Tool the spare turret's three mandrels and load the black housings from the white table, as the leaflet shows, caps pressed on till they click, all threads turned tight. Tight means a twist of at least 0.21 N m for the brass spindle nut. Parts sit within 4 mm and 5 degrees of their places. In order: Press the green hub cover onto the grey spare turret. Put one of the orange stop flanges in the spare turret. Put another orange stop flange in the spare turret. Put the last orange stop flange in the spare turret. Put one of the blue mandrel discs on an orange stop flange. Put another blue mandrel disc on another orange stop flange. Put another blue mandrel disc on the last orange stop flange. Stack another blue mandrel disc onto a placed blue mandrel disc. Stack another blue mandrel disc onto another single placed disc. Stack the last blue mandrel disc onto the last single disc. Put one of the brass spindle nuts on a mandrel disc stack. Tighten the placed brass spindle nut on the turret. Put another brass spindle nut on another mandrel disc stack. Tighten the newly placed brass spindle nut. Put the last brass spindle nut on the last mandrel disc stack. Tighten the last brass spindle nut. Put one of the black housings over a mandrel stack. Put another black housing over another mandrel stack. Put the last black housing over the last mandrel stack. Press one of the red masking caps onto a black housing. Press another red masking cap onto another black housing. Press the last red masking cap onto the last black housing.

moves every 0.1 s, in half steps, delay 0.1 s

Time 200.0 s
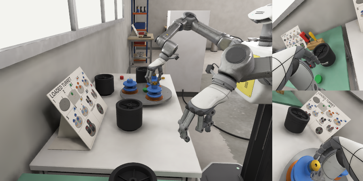C522 R529603541500600500407500464032t515527634i526576636m507574635r489545565e592517619 L546583374500600500587500550071t512492634i526406635m507406636r489456571e654522360

Ri500499500m500501500r500499505
R502498500r500499504
hold
Rr500500501
R504498502r500500501
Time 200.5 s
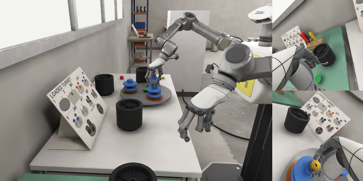C522 R529603540500600500407500464033t515526634i526575636m507575635r489543571e592517619 L546583374500600500587500550071t512492634i526406635m507406636r489456571e654522360

hold
R502498502500504500500t501504500i500495500m500497500
R502498502500510500500t501506500i500494500m500495500
R502498502500512500500
R502498500500510500500t500502499m500501500
R502498500500510500500t501512497i498493498m500497499r500500498
